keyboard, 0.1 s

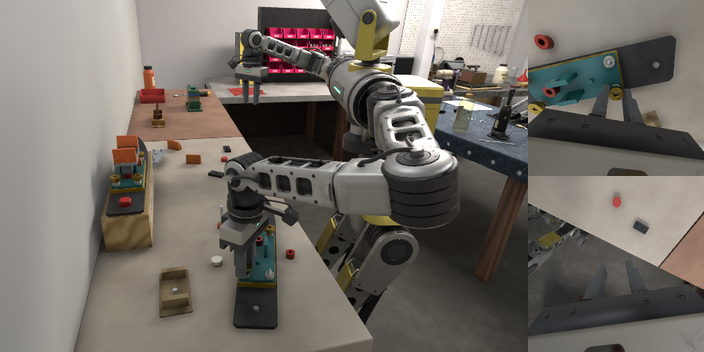R -37 303 1297, 0 100 0, -82 0 58, 34. L -22 468 569, 0 100 0, -44 0 -90, 24. Base. Camera 514, 1 42 91, 100 -3 0

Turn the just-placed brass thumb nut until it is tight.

L> z10
